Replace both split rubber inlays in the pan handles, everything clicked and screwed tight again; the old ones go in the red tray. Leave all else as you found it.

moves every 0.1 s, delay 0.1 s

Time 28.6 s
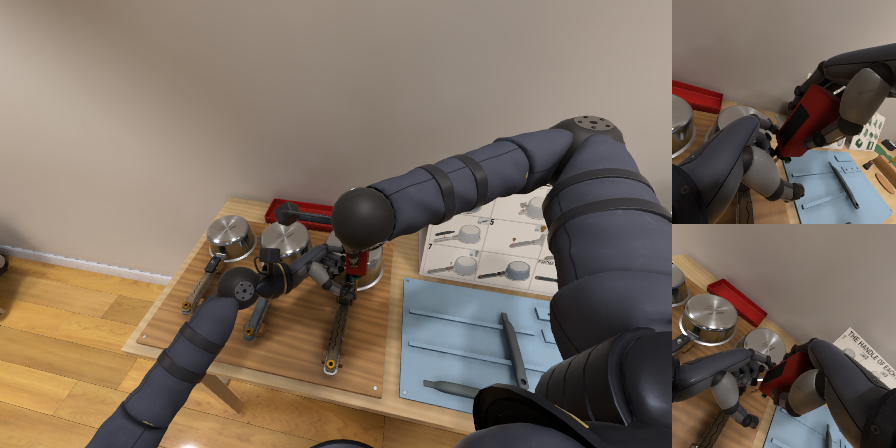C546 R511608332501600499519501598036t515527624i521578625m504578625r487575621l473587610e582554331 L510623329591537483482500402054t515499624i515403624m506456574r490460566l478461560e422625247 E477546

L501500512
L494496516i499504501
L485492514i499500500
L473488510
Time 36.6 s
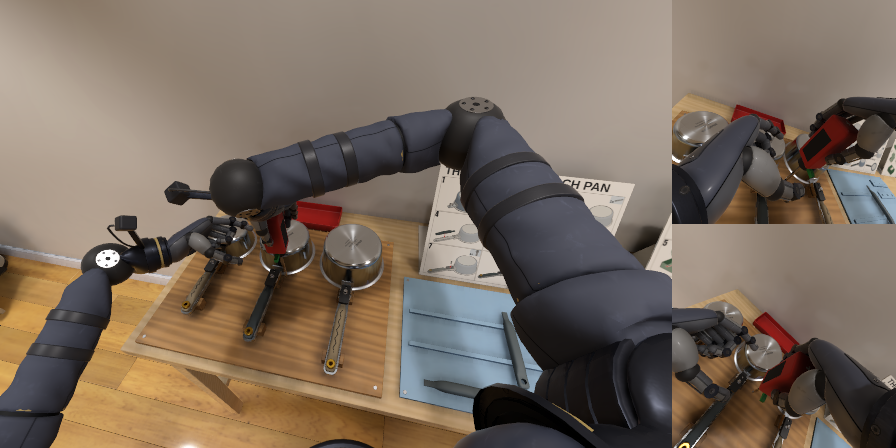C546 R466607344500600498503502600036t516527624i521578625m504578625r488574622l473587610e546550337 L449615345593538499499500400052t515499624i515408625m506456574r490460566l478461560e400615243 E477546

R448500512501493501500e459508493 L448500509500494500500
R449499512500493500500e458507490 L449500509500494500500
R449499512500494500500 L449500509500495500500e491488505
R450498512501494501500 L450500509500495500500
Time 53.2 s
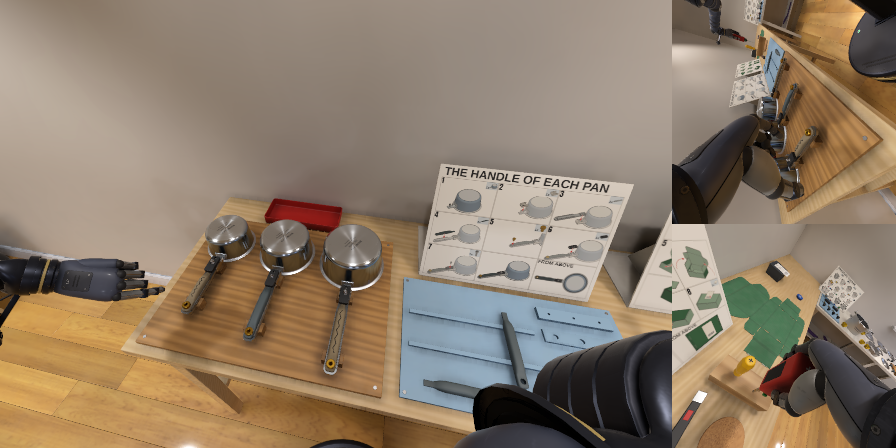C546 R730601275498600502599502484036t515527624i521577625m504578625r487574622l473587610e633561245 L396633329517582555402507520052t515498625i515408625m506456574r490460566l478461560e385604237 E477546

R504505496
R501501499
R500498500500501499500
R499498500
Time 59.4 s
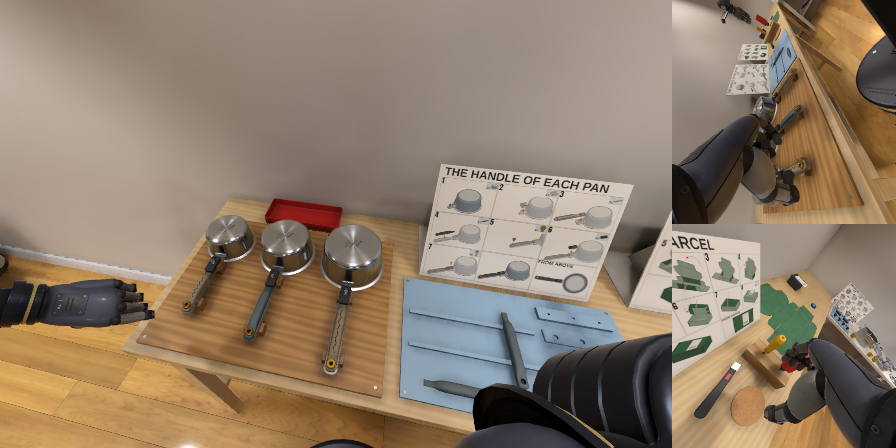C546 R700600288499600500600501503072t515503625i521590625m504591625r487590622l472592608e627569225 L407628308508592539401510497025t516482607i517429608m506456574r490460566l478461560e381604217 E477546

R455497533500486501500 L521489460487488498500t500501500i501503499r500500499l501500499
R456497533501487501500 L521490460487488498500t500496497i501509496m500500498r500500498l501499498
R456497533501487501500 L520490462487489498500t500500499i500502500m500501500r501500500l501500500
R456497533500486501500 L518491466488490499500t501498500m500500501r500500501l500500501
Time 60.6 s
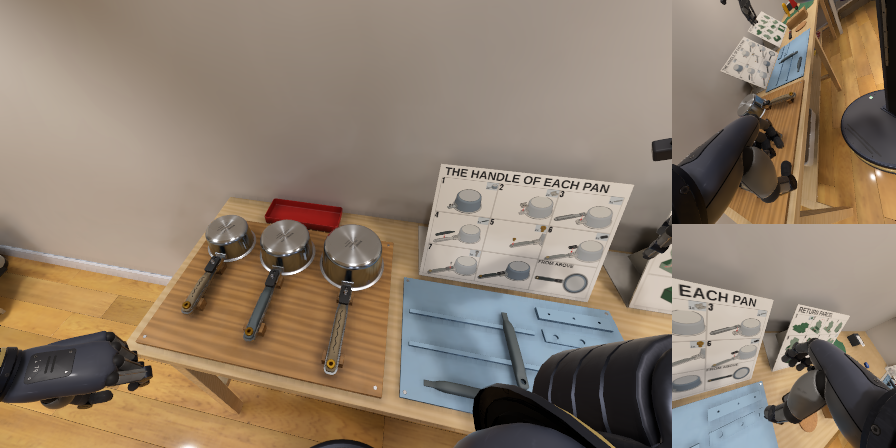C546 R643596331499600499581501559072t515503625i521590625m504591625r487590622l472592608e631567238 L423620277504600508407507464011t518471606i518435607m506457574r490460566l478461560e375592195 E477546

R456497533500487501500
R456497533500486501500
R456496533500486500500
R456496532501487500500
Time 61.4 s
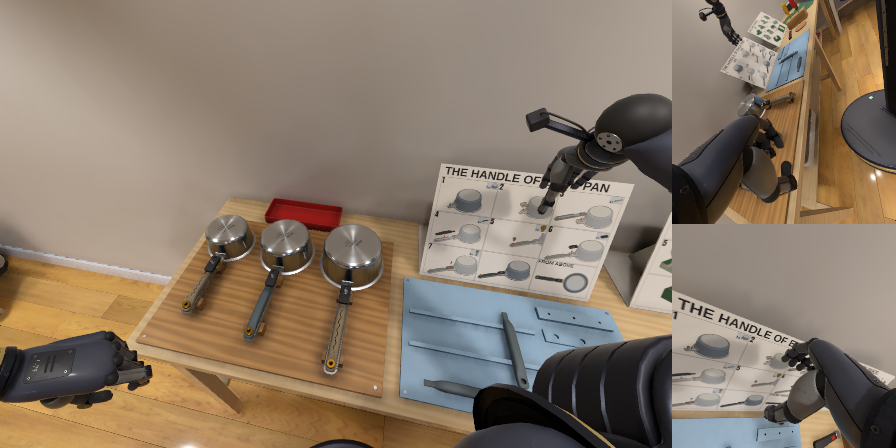C546 R605593359500600499552501585072t515503625i521590625m504591625r487590622l472592608e632561269 L423620277504600508407507464011t518471606i518434607m506457574r490460566l478461560e375592195 E477546

R455499532501486501500
R455499530501487500500
R452500522501486500500
R448500513501485500500
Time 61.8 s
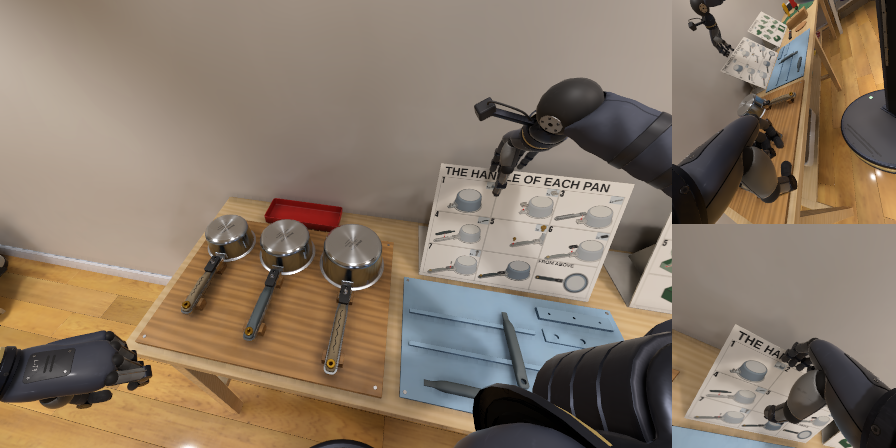C546 R586593373500600499534501594072t515503625i521590625m504591625r487590622l472592608e627556286 L423620277504600508407507464011t518471606i518434607m506457574r490460566l478461560e375592195 E477546

R447500499500485500500
R448500487500486500500
R450500480501487501500e491494513
R451502477501487501500e490493513
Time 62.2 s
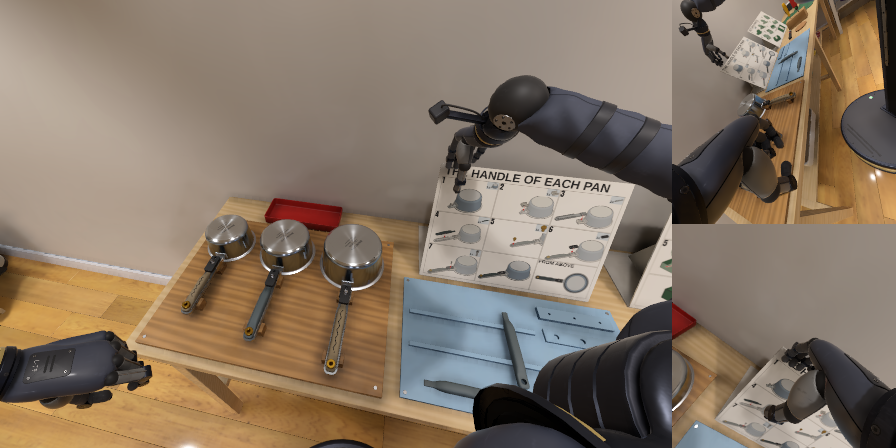C546 R564593373500600499513501599072t515503625i521590625m504591625r487590622l472592608e622554297 L423620277504600507407507464011t518471606i518434607m506457574r490460566l478461560e375592195 E477546

R451504477500487500500e489493516
R450505477500487500500
R450506477500487501500
R450507477499487501500
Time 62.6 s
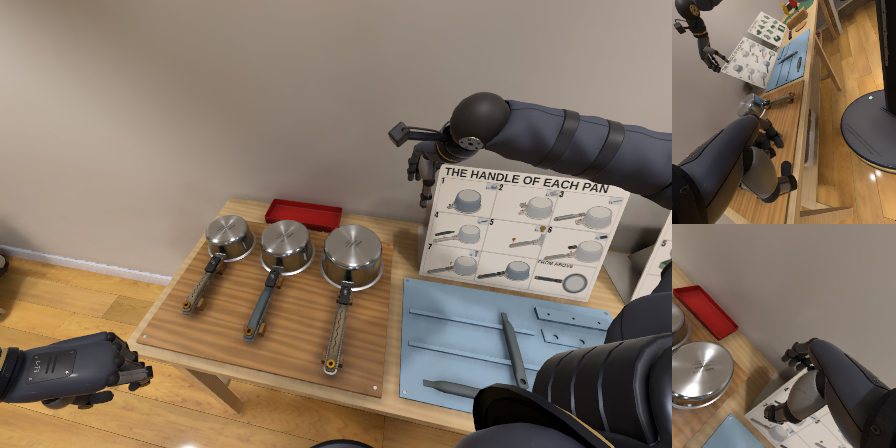C546 R542595364500600500493500600072t515503625i521590625m504591625r487590622l472592608e617552304 L423621277504600507407507464011t518471606i518434607m506457574r490460566l478461560e375592195 E477546

R451507477499487500500
R451506477500487500500e474494526
R452507478500488501500e472493525
R455506479500489501500
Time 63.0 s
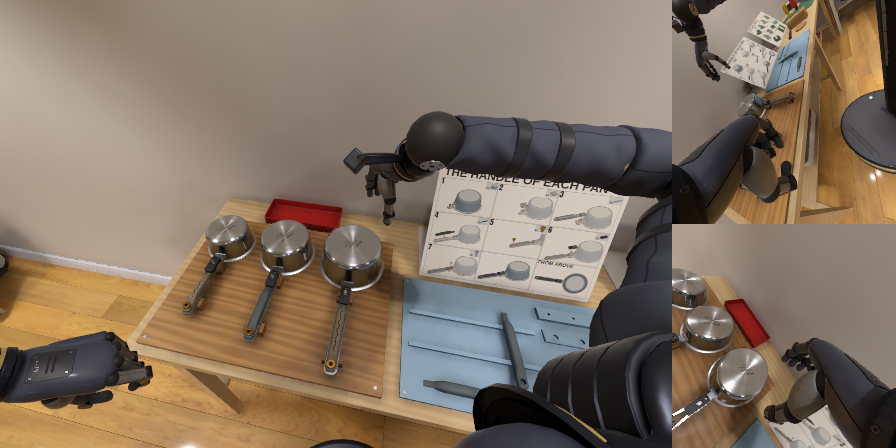C546 R521598354500600499474501597072t515503625i521590625m504591625r487590622l472592608e608550315 L423621277504600508407507464011t518471606i518434607m506457574r490460566l478461560e375592195 E477546

R465505483500491500500
R477503488500493500500
R489501494
hold
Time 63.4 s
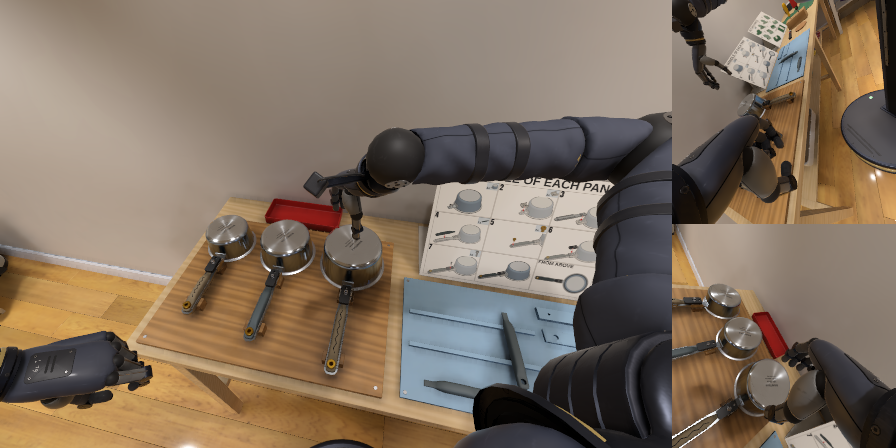C546 R506600347500600500461501592072t515503625i521590625m504591625r487590622l472592608e597548323 L423621277504600508407507464011t518471606i518434607m506457574r490460566l478461560e375592195 E477546

R500500500
hold
hold
hold
hold
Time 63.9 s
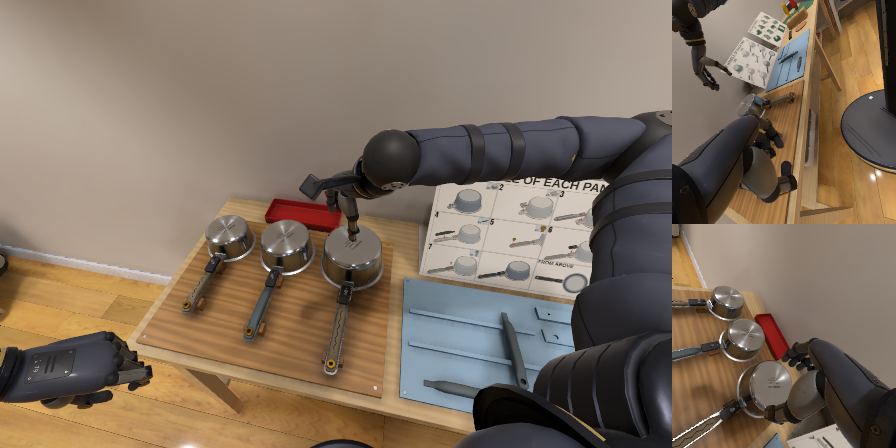C546 R505600346500600499461500592072t515503625i521590625m504591625r487590622l472592608e596548324 L423621277504600508407507464011t518471606i518434607m506457574r490460566l478461560e375592195 E477546

R501501500
hold
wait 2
B500500503
B500500510
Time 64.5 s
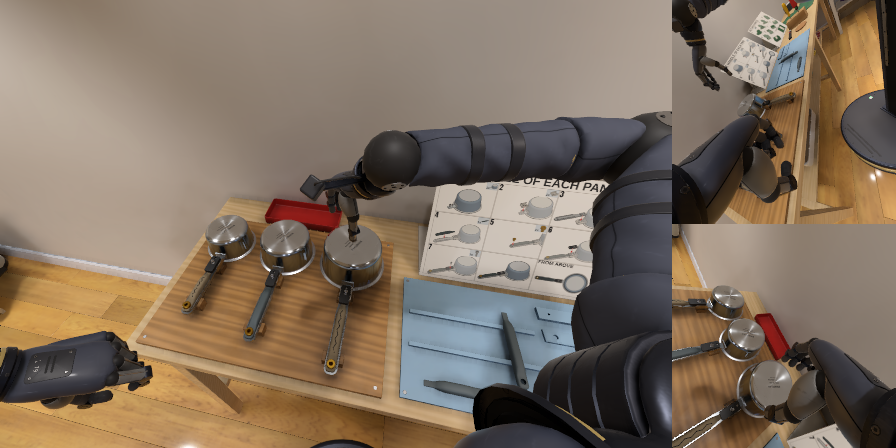C546 R505601346500600499461501592072t515503625i521590625m504591625r487590622l472592608e597549323 L423621277504600508407507464011t518471606i518434607m506457574r490460566l478461560e375592195 E477546

B500500521
R499499500 B500500532
R498499500 L499500499 B500500543
B500500552
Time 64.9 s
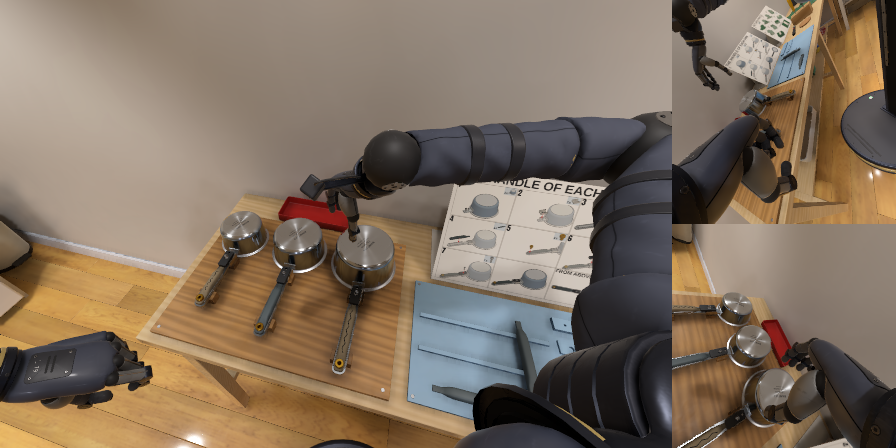C546 R505600347500600499461500592072t515503625i521590625m504591625r487590622l472592608e598549322 L423620277504600507407507464011t518471606i518434607m506457574r490460566l478461560e375592197 E477546

R499500499 L499500499500499500500 B500500560
R499500499 B500500567
B500500573
B500500577
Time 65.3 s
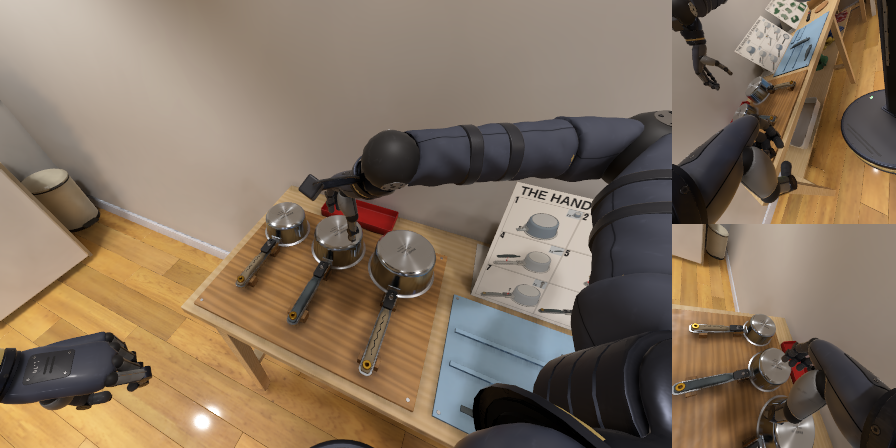C546 R505600346500600499461501592072t515503625i521590625m504591625r487590622l472592608e599549321 L422620277504600507407507464011t518471606i518434607m506457574r490460566l478461560e374592198 E477546

B500500580
R500500500500499500500 L500500499 B500500581
B500500581
B500500579
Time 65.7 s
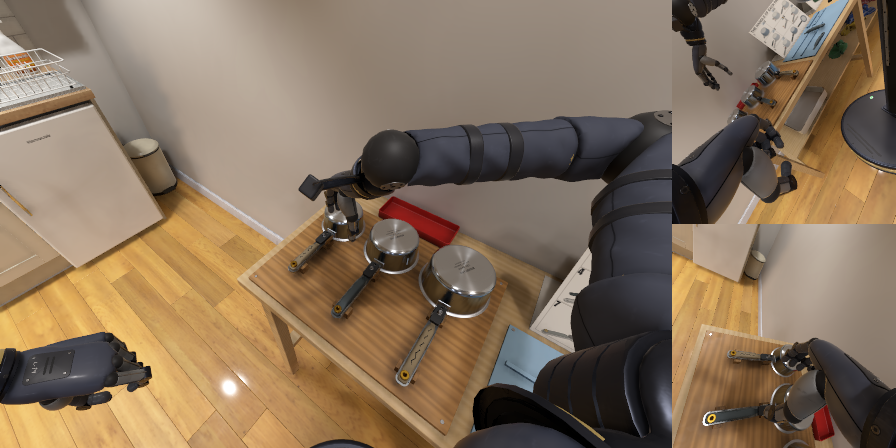C546 R505601347500600499460501592072t515503625i521590625m504591625r487590622l472592608e599549321 L422621276504600507407507464011t518471606i518434607m506457574r490460566l478461560e374591198 E477546

B500500575
B500500570
B500500563
B500500555
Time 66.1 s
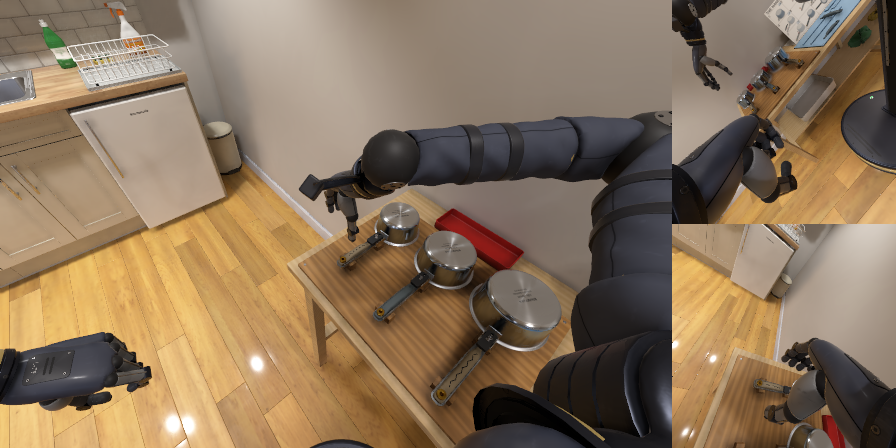C546 R505601347500600499460501592072t515503625i521590625m504591625r487590622l472592608e599549321 L422621276504600508407507464011t518471606i518434607m506457574r490460566l478461560e375591197 E477546

B500500546
R501500500 L501500501 B500500537
B500500526
R502500500 B500500515
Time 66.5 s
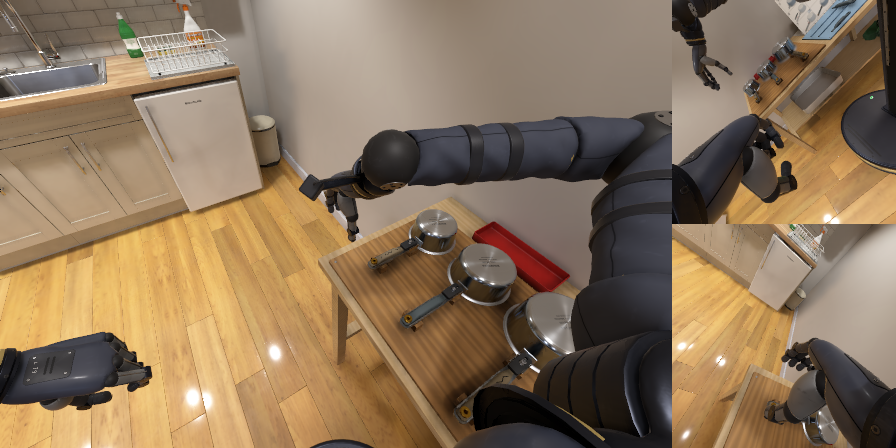C546 R505600347500600499460501592072t515503625i521590625m504591625r487590622l472592608e597549323 L423621277504600508407507464011t518471606i518434607m506457574r490460566l478461560e375591196 E477546

R502500500500501500500 L501499501500501500500 B502500505
B509500500
B521500499
B534500500
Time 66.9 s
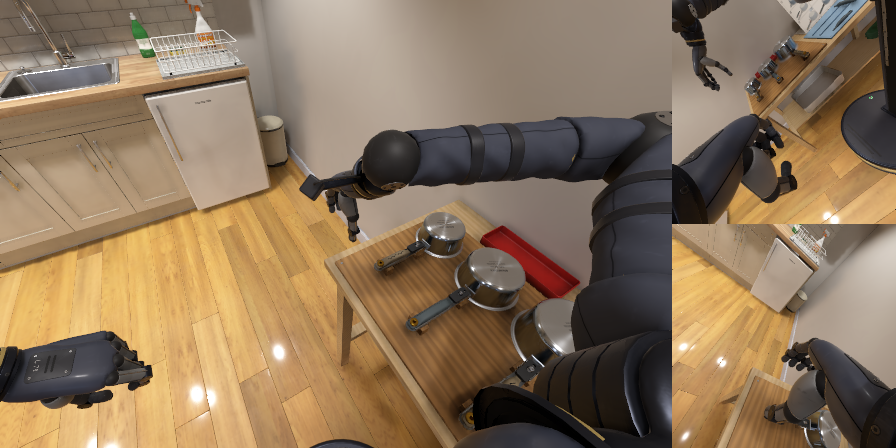C546 R505600347500600500461500592072t515503625i521590625m504591625r487590622l472592608e596549324 L422620277504600508407507464011t518471606i518434607m506457574r490460566l478461560e375592195 E477546

B545500500
B554500499
B560500499
B564500500
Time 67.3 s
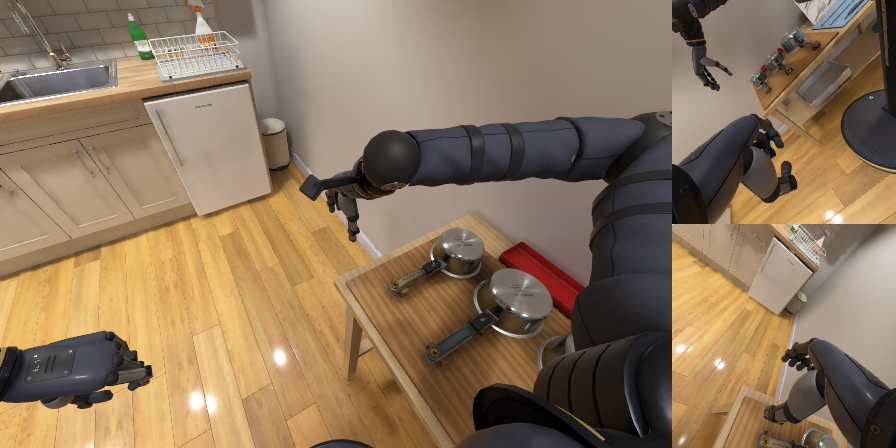C546 R505600347500600500461500592072t515503625i521590625m504591625r487590622l472592608e598549321 L423620277504600508407507464011t518471606i518434607m506457574r490460566l478461560e376592192 E477546

B565500500
B563500500
R500500500 B559500500
B552500500
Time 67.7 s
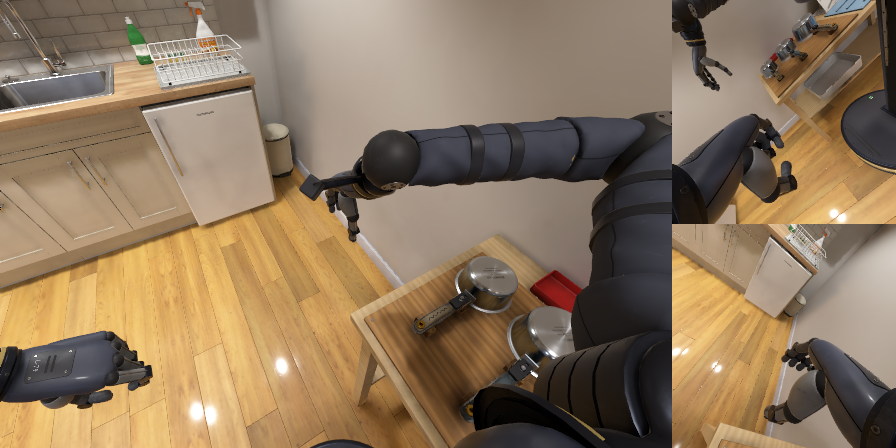C546 R505601346500600499461501592072t515503625i521590625m504591625r487590622l472592608e598549320 L423621277505600507407507464011t518471606i518434607m506457574r490460566l478461560e377592191 E477546

B543500500
B531500500
B519500500
hold
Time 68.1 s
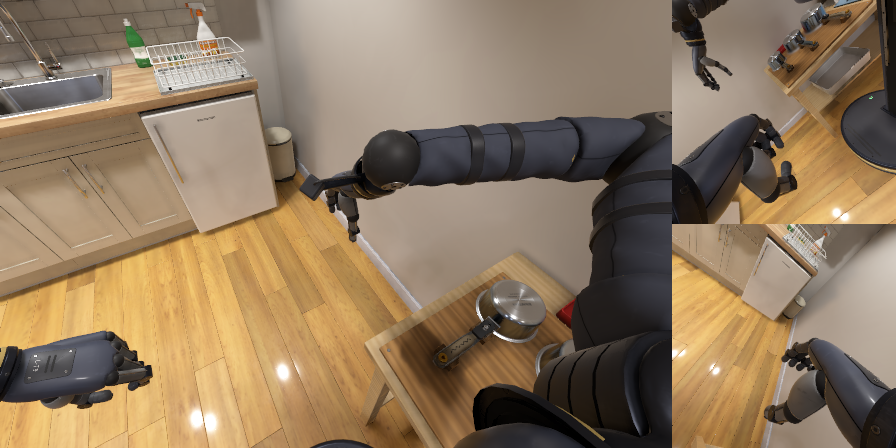C546 R505601346500600499461501592072t515503625i521590625m504591625r487590622l472592608e597548322 L423621277505600507407507464011t518471606i518434607m506457574r490460566l478461560e376592193 E477546

B501500495
B499500488
B500500480
B500500473
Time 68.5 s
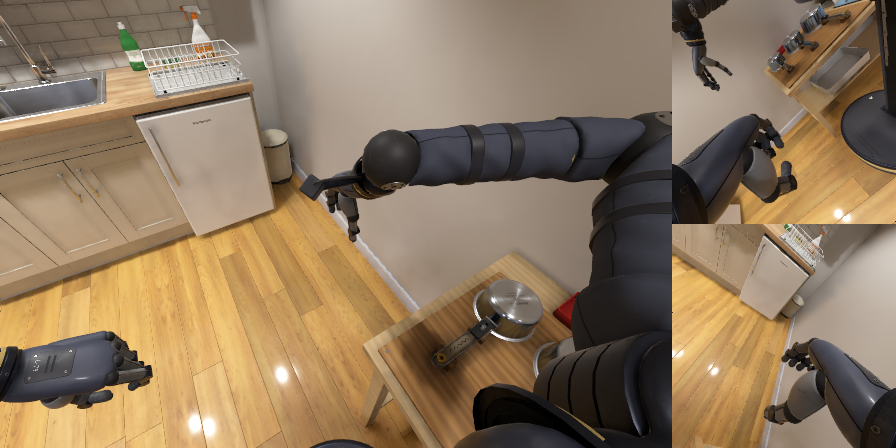C546 R505600347500600500461500592072t515503625i521590625m504591625r487590622l472592608e596549325 L423620277505600508407507464011t518471606i518434607m506457574r490460566l478461560e375592195 E477546

R501501502 B500500466
L501500500 B500500459
B500500453
B500500446
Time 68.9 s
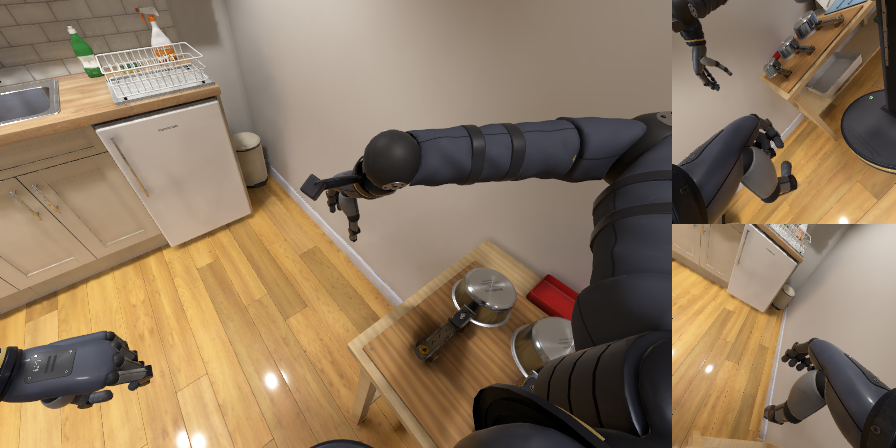C546 R505601347500600499461501592072t515503625i521590625m504591625r487590622l472592608e595549325 L423621277505600508407507464011t518471606i518434607m506457574r490460566l478461560e376592193 E477546

R501500500 B500500441
L500500501 B500500436
B500500431
L501500500 B500500426
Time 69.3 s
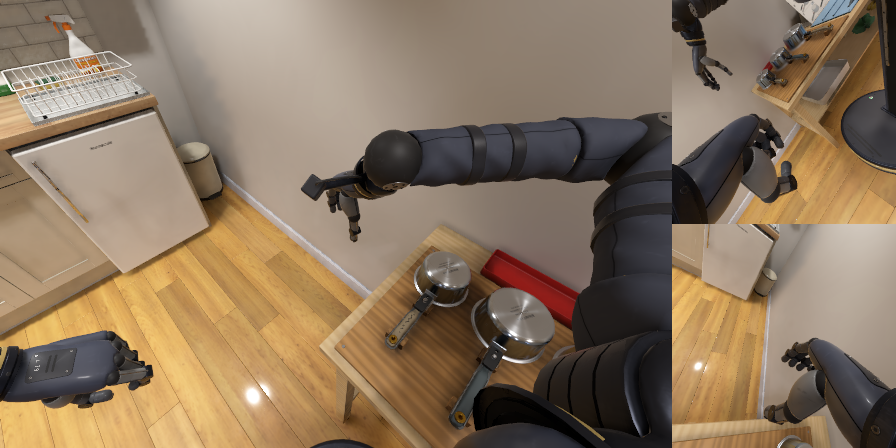C546 R506601346500600499461501592072t515503625i521590625m504591625r487590622l472592608e594549325 L423621277505600507407507464011t518471606i518434607m506457574r490460566l478461560e376592192 E477546

B500500423
B500500420
B500500418
B500500416
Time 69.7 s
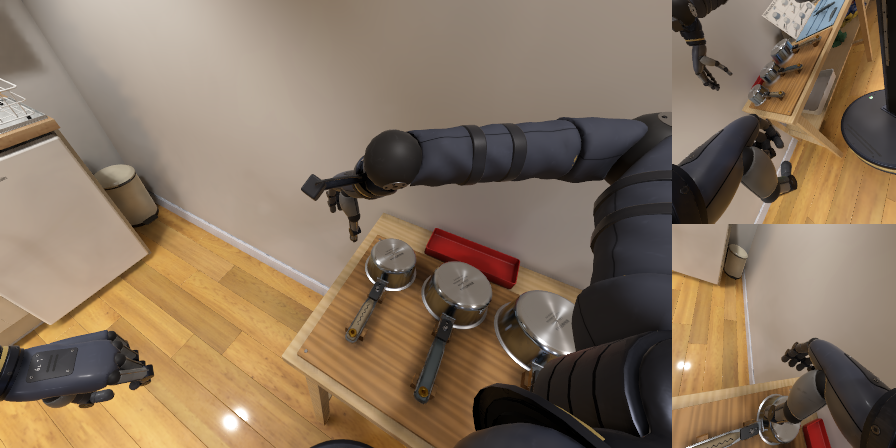C546 R506601347500600499461501592072t515503625i521590625m504591625r487590622l472592608e594549326 L423621277505600507407507464011t518471606i518434607m506457574r490460566l478461560e376592191 E477546

B500500415
B500500414
B500500414
B500500415
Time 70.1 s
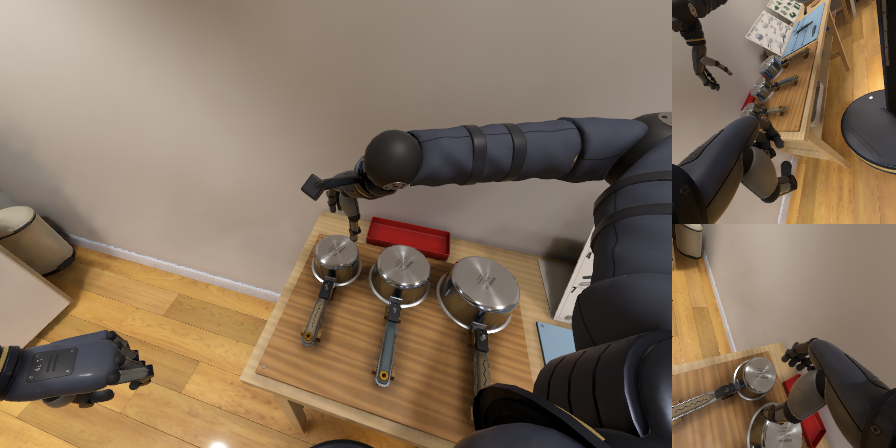C546 R506601347500600499461501592072t515503625i521590625m504591625r487590622l472592608e593549326 L423621277505600507407507464011t518471606i518434607m506457574r490460566l478461560e376592191 E477546

B500500417
B500500419
B500500422
B500500425
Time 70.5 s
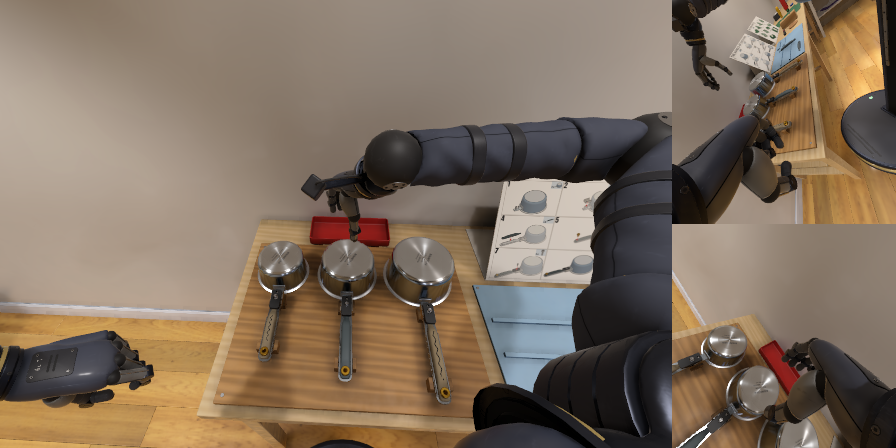C546 R506601347500600499461501592072t515503625i521590625m504591625r487590622l472592608e594549326 L423621277504600507407507464011t518471606i518434607m506457574r490460566l478461560e376592191 E477546

B500500430
B500500435
B500500440
B500500445
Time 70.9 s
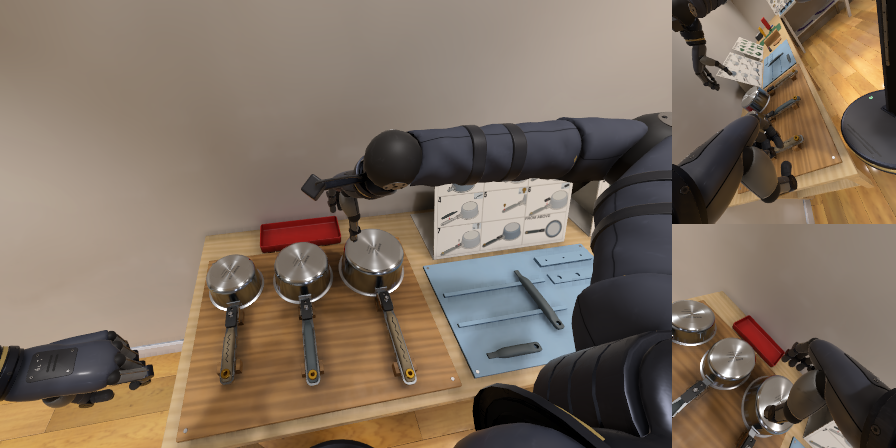C546 R506601347500600499461501592072t515503625i521590625m504591625r487590622l472592608e594549325 L423621277504600507407507464011t518471606i518434607m506457574r490460566l478461560e376592192 E477546

B500500451
B500500458
B500500464
R499500500 L499500499 B500500471
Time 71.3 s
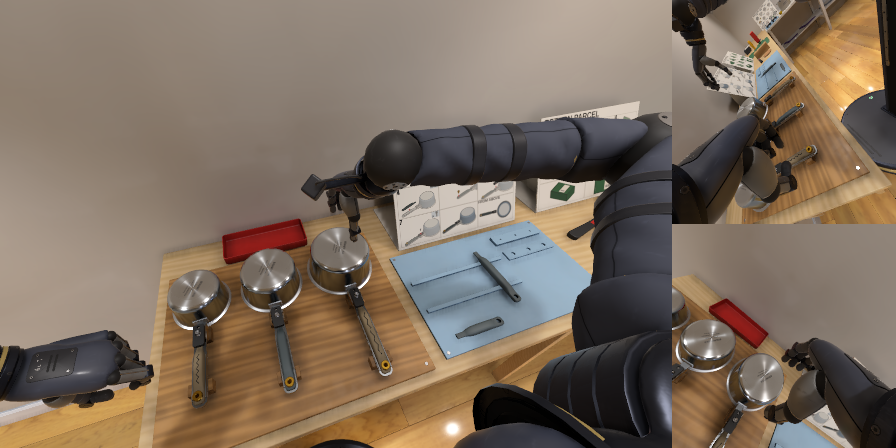C546 R506601347500600499461501592072t515503625i521590625m504591625r487590622l472592608e595549324 L423621277504600507407507464011t518471606i518434607m506457574r490460566l478461560e375592193 E477546

B500500479
B500500487
R498500499 L499500499 B500500494
hold
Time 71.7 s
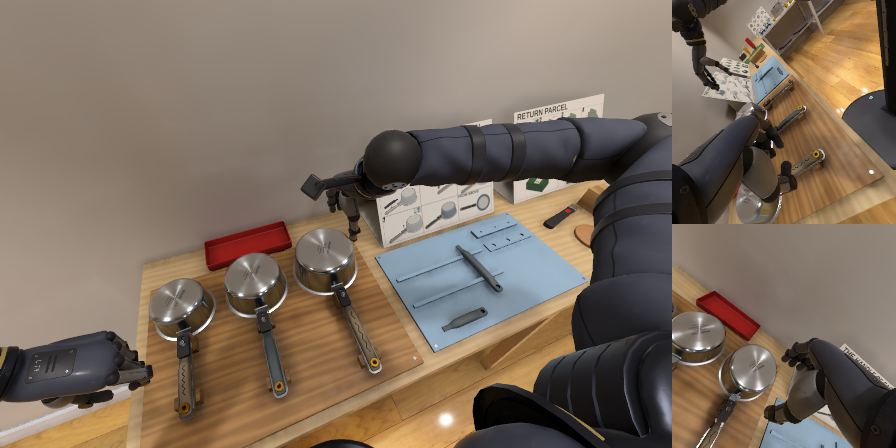C546 R505601347500600499461501592072t515503625i521590625m504591625r487590622l472592608e596549323 L423621277504600507407507464011t518471606i518434607m506457574r490460566l478461560e375592195 E477546

hold
hold
hold
R500502500 L500501500
R500507500e500507500 L500507500e500507500
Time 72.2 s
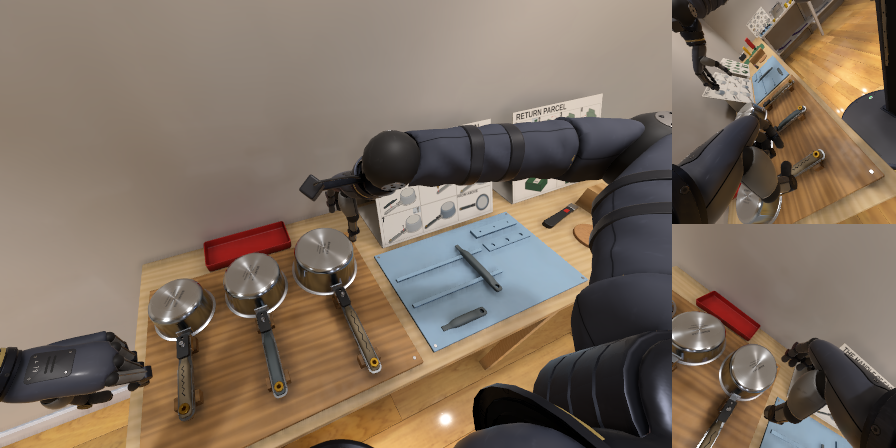C546 R505601346500600499461501592072t515503625i521590625m504591625r487590622l472592608e596549324 L423621277504600508407507464011t518471606i518434607m506457574r490460566l478461560e375592195 E477546

R500515500e500515500 L500515500e500516500
R500519500e500520500 L500519500e500521500
R500516500e500518500 L500516500e500517500
R500509500 L500509500e500510500
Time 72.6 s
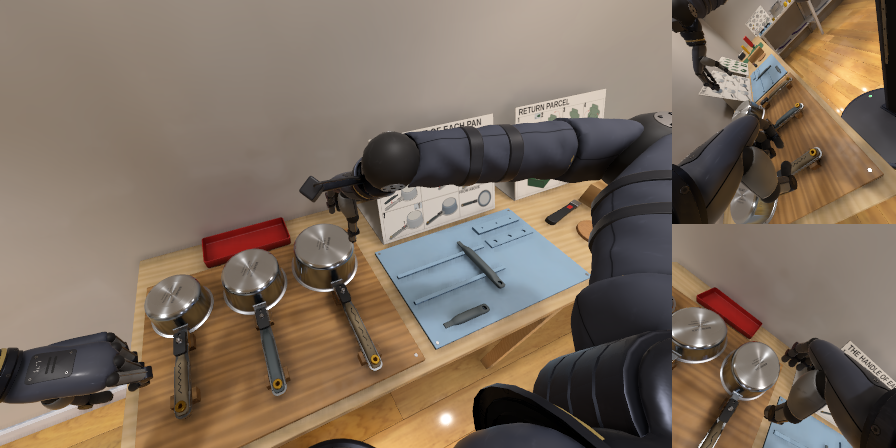C546 R505601346500600499461501592072t515503625i521590625m504591625r487590622l472592608e596549324 L422621277505600508407507464011t518471606i518434607m506457574r490460566l478461560e375592195 E477546

Le500503500
hold
hold
R501501500 L501501500
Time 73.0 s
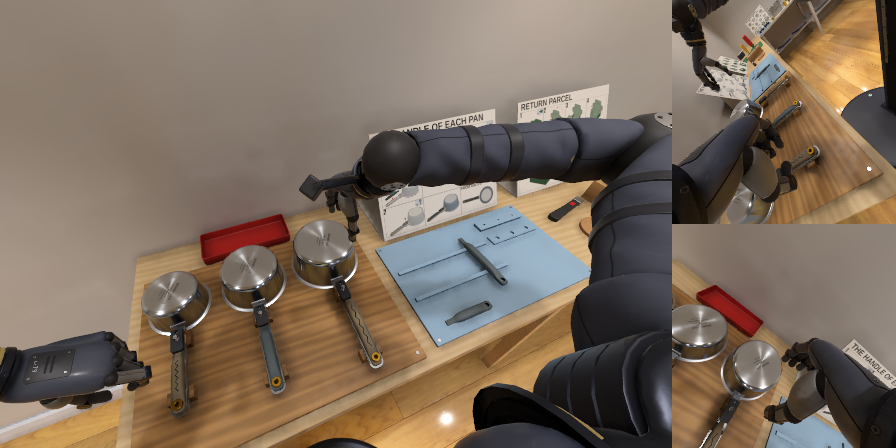C546 R505601346500600499461501592072t515503625i521590625m504591625r487590622l472592608e596549324 L422620277504600508407507464011t518471606i518434607m506457574r490460566l478461560e375592195 E477546

hold
Rt500499500i500501500m500497500
Rt500495500i498506500m500483494r500490498l501497501
Rt500490500i496511500m501465479r500470488l503475502
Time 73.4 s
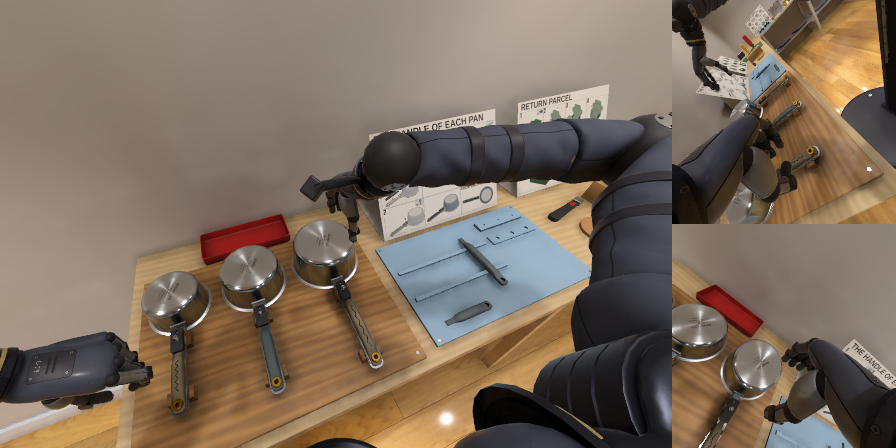C546 R505601346500600499461501592072t515503625i521590625m504590625r487590622l472592608e597549323 L423621277504600507407507464011t518471606i518434607m506457574r490460566l478461560e375592195 E477546

Rt500487499i495512499m502459458r502454465l507451485
Rt500490498i496508498m502472457r503462454l506452462
Rr502482460l503474453
R499500500r501496479l500496469
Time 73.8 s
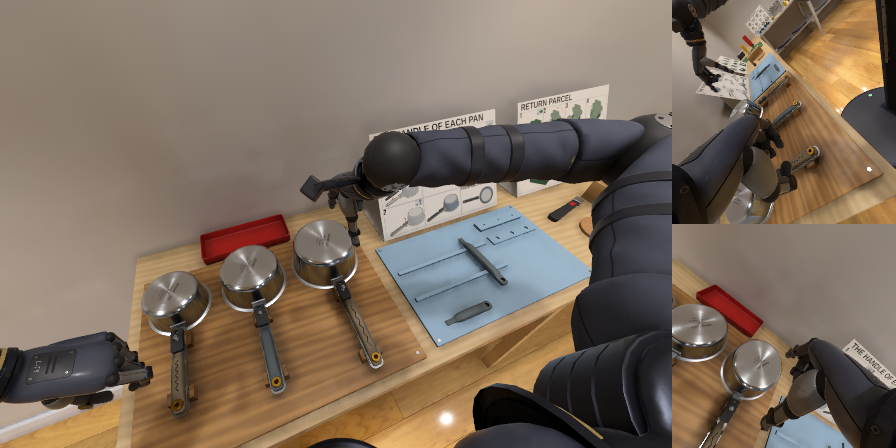C546 R505601346500600499461501592069t515490624i516603625m506546586r489544589l478543594e597549323 L423621277504600508407507464011t518471606i518434607m506457574r490460566l478461560e375592195 E477546

Rm500500497l500502486
Rt500499500i500503499m500500499r500500498
Rr500500498
Rl500500498
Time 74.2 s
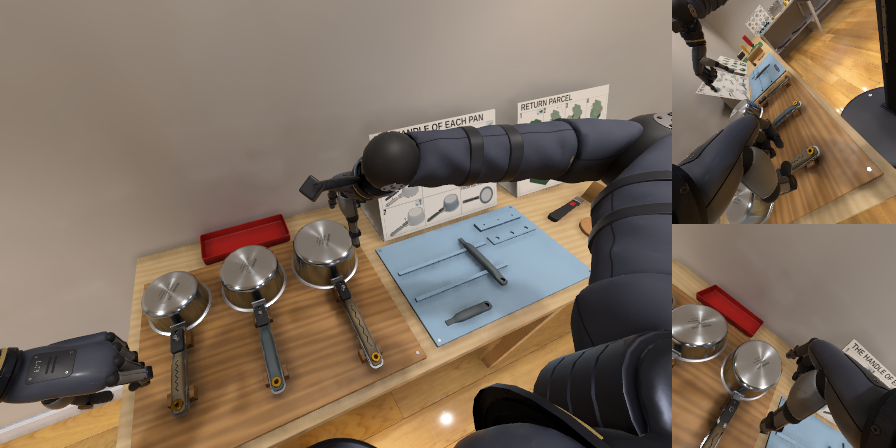C546 R505601347500600499461501592071t515488623i515603625m506544575r490540568l478539561e596549324 L423621277504600508407507464011t518471606i518434607m506457574r490460566l478461560e375592195 E477546

hold
Rt500502501i500498501
R497501497500498500500t500505501i500496501 L503506500
R492503494499495501500i500496501 L508514501
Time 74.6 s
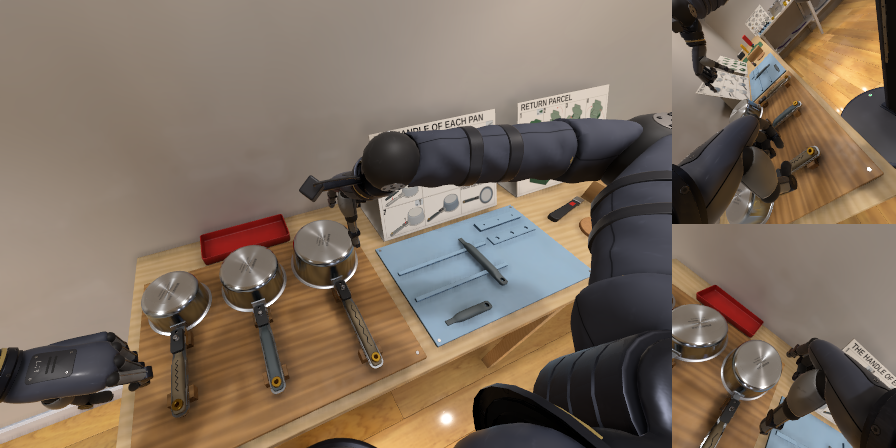C546 R505601346500600499461501592071t515488623i515604624m506544574r490540566l478539559e596549324 L423621277504600508407507464011t518471606i518434607m506457574r490460566l478461560e375592195 E477546

R487505491499493501500t500507501i500493501 L513524503500499500500
R485507490499492501500i500493501 L517531504
R483508488499490501500i500494500 L517535503500499500500
R481509487498489501500i500495500 L515534503500499500500
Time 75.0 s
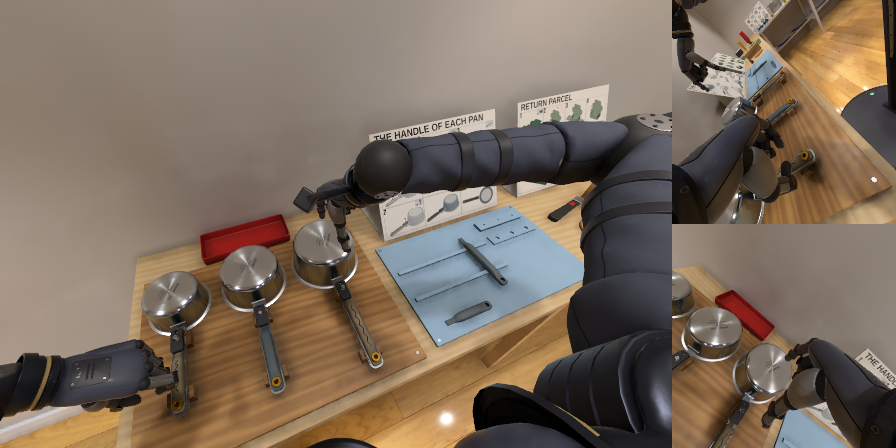C546 R499603342499600498451501587059t515495624i515596626m506544574r490540566l478539559e594550325 L429632278505600507407507464011t518471606i518434607m506457574r490460566l478461560e378598195 E477546

R480509486498489502500i500496500 L510528501500499500500
R480509486498488502500i500495497e487503506 L504520500
R480509486499488502500t500501499i500495496e487501506 L500511500
R479509485499488502500t500503499i500495492 L500505500
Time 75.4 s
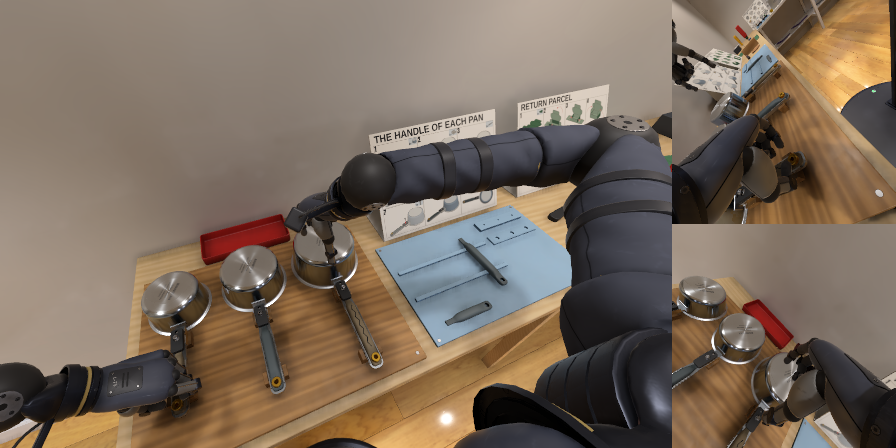C546 R491607336498600495437502577054t515497625i516589624m506544574r490540566l478539559e589552328 L432643279504600507408507463011t518471606i518434607m506457574r490460566l478461560e382603195 E477546

R479509485498488501500t500504500i500496492 L500501500
R479509486498488501500t500505500i500496492
R479509486498488502500t500505498i500496492
R480509486498489502500t500505496i500495492
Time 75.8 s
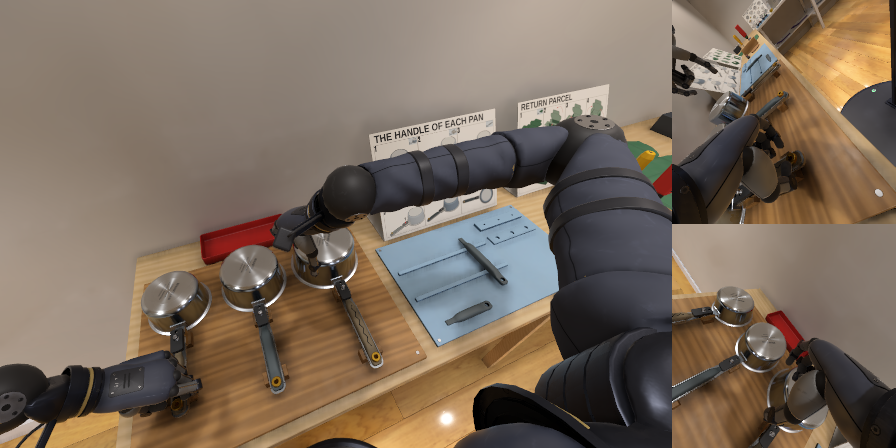C546 R482611330497600492424503565046t515502624i516582614m506544574r490540566l478539559e583553331 L432643279504600507408507462011t518471606i518434607m506457574r490460566l478461560e382604195 E477546

R480509486498489502500t499506492i500495495
R479510485498488502500t500505493i501495498
R479510486499488502500t500505492i501496500e482502506
R479509486499488501500t500504492i501495500e481501506
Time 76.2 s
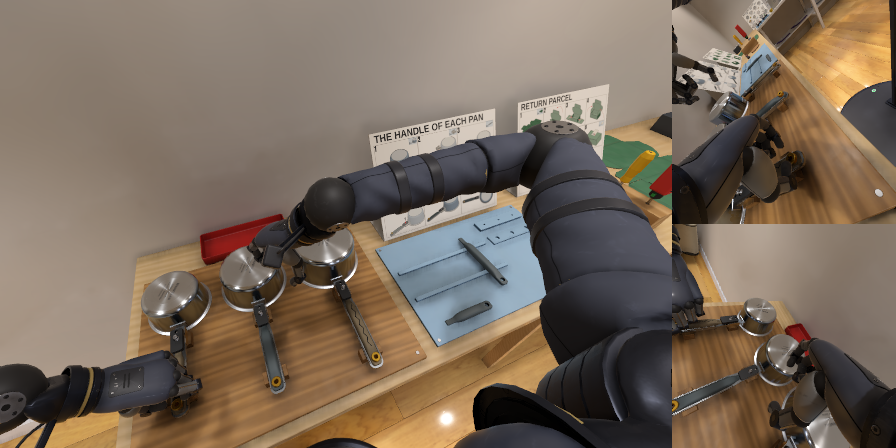C546 R473615324496599489414502550035t515509616i516576608m506544574r490540566l478539559e576556334 L432643279504600507408507463011t518471606i518434607m506457574r490460566l478461560e382604195 E477546

R479508486498488501500t500504493i500495500
R479509485498488502500t500504494i500495500
R480509486498488502500t501504496i500495500
R480510486498489502500t501505498i501495500
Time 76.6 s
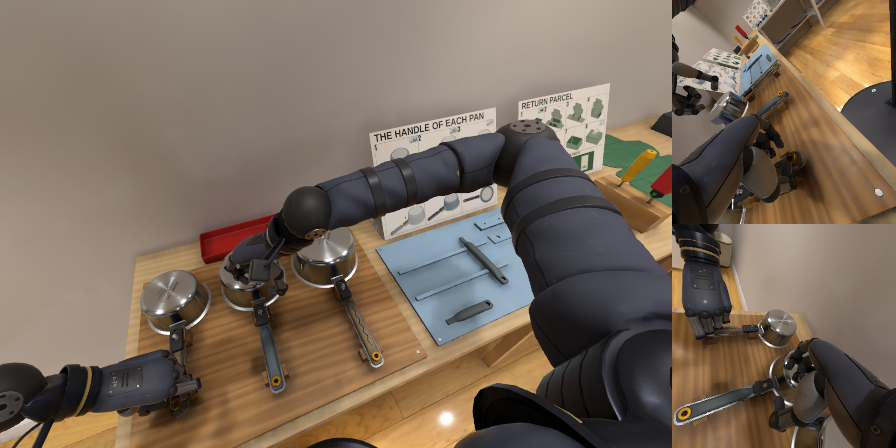C546 R464618318497599486406502534027t515515608i517570608m506544574r490540566l478539559e567557336 L432642279504600507408507463011t518471606i518434607m506457574r490460566l478461560e382603195 E477546

R479509486498489502500t501505499i501495500
R479510486499488502500t501505500i501495500
R479509486499488502500t501504500i501495500
R479509486498488501500t500505500i500495500e477503501
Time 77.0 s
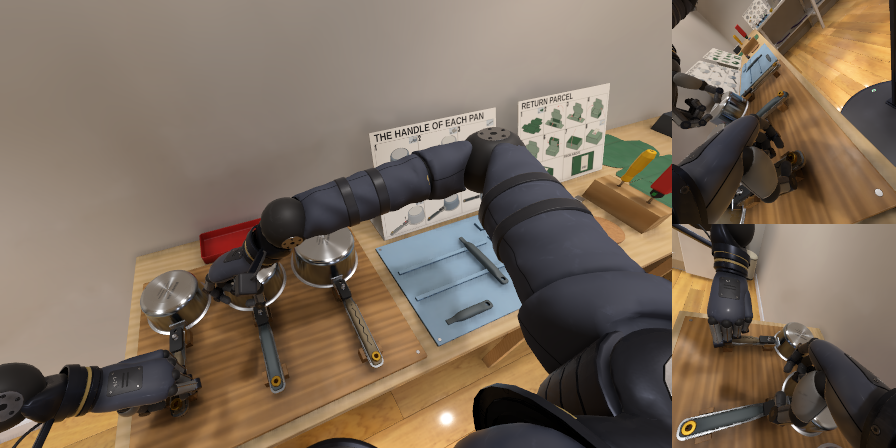C546 R455622312497599483401500517018t517521606i518564608m506544574r490540566l478539559e558560337 L432642279504600507408507463011t518471606i518434607m506457574r490460566l478461560e382603195 E477546

R479509485498488501500t500505500i500495500e476503500
R479509486498489502500t500505500i500495500e477505499
R480510486498489502500t501505500e478509498
R480510486499488502500t501505500
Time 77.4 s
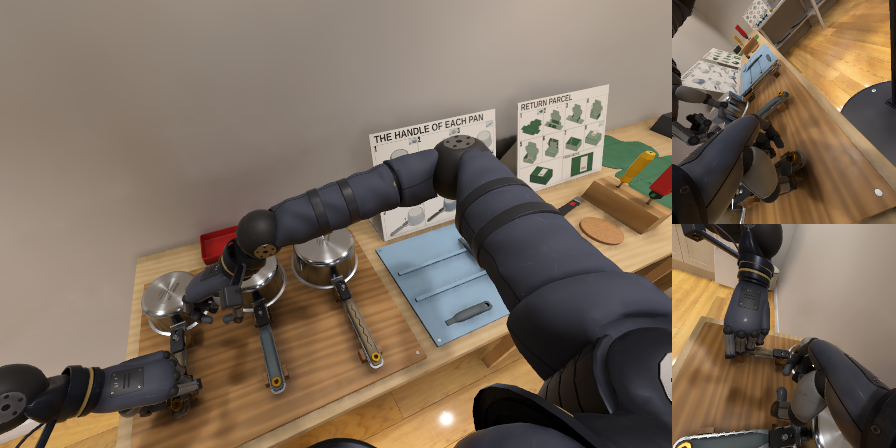C546 R446627305499598480400499500009t517527607i518558608m506543574r490540566l478539559e547563337 L432643279504600507408507462011t518471606i518434607m506457574r490460566l478461560e382604195 E477546

R479509486499488502500t500505500
R479509486498488502500t500505500
R479509485498489501500t500505500
R479510486499489501500t500504500
